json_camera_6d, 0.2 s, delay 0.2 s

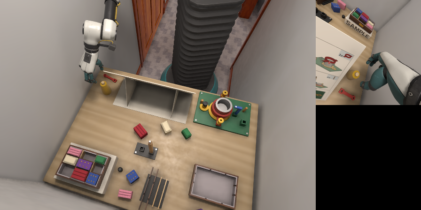R -301 -152 936, 2 32 95, -44 85 -28, 61, tips 15 9 125, 24 84 126, 6 85 125, -10 40 66, -21 39 60. Base. Camera 953, -1 -44 -90
{"arm": {"position": [-0.301, -0.152, 0.936], "rotation": [0.896, 0.414, -0.163, -0.444, 0.851, -0.278], "gripper": 0.061, "thumb": [0.015, 0.009, 0.125], "index": [0.024, 0.084, 0.126], "middle": [0.006, 0.085, 0.125], "ring": [-0.010, 0.040, 0.066], "little": [-0.021, 0.039, 0.060]}, "base": [0.000, 0.000, 0.000]}

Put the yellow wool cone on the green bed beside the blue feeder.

{"arm": {"position": [-0.298, -0.137, 0.988], "rotation": [0.924, 0.341, -0.175, -0.383, 0.832, -0.401], "gripper": 0.060, "thumb": [0.015, 0.009, 0.125], "index": [0.024, 0.084, 0.126], "middle": [0.006, 0.084, 0.126], "ring": [-0.010, 0.040, 0.066], "little": [-0.021, 0.039, 0.059]}, "base": [0.000, 0.000, 0.000]}
